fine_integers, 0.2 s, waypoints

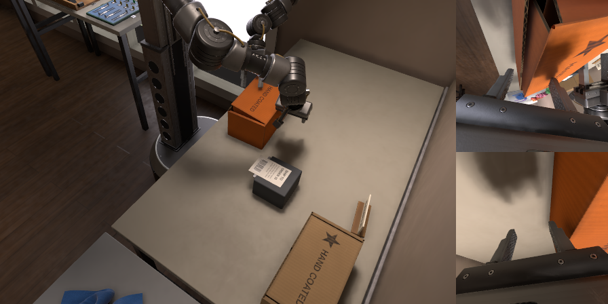R 582 -125 102, -5 50 -87, -99 -11 0, 60. L 388 -99 141, 30 -61 -73, 93 1 37, 67. Base. Camera 840 -955 884, -35 54 -76, 83 55 1
58154,-12478,10209,-20417,18304,5451,6010,38765,-9927,14104,18060,15884,-2535,6659,0,0,0

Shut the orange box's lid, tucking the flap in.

58164,-12498,10209,-20414,18305,5452,6011,38618,-9887,12174,18067,15926,-2537,6642,-1,-1,0
